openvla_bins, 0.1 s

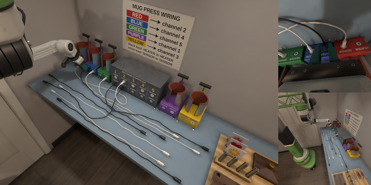R -398 -178 1124, 16 42 89, -83 -43 36, 27. Base. Camera 736, 8 -72 -69

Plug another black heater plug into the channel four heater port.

128 123 112 128 131 131 59 128 128 128
